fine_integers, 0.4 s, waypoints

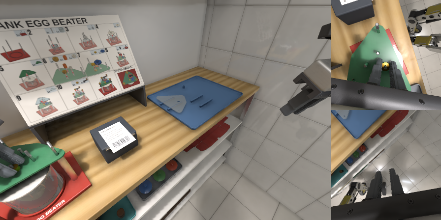R 376 -298 228, 34 6 -94, 18 -98 0, 18. L 299 321 145, 5 -31 -95, -99 -15 0, 18. Base. Camera 126 -2 419, 80 -2 -60, -2 -100 0
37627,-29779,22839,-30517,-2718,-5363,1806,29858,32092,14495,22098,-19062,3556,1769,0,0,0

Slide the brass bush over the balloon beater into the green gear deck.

37654,-29772,22849,-30519,-2717,-5358,1806,30079,32205,14293,22079,-19062,3551,19,-23,-6,-5
